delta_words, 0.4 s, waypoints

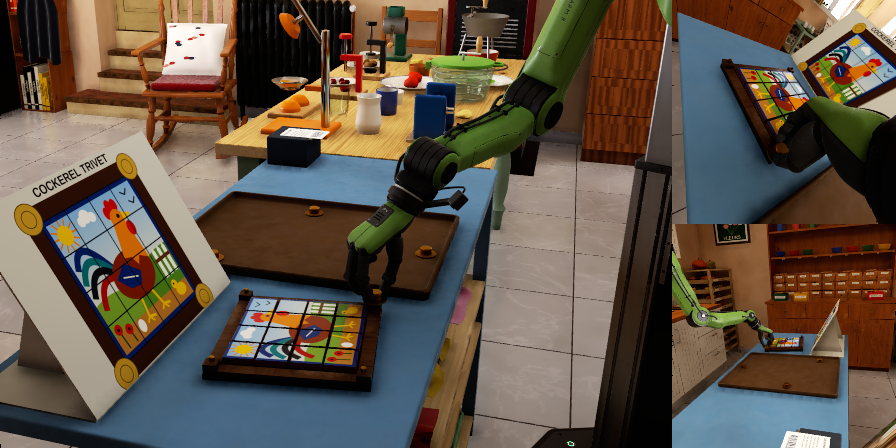R 67 558 1119, -1 100 0, -88 0 -47, 15, tips 14 30 124, 24 60 125, 7 61 125, -11 43 55. Base. Camera 605, 0 37 93, 100 -1 0

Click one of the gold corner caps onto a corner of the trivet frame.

R down 10 close 15t502510497i499494498m500495498r500500500 B500500500
